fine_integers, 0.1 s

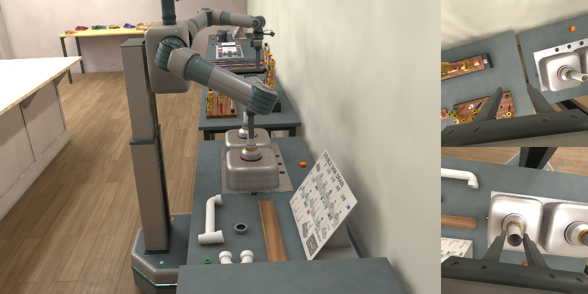R 412 -100 245, 0 0 -100, 3 100 0, 47. L 505 500 427, 0 0 -100, -11 -99 0, 67. Base. Camera 278 -1848 984, -1 91 -42, 100 -1 -4
41180,-10033,24521,429,31397,35,4652,50471,50027,42671,31344,-1741,-36,6660,0,0,0

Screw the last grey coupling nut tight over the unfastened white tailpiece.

41214,-10015,25352,424,31380,47,4652,50474,50043,42661,31340,-1742,-26,6660,2,-16,-4
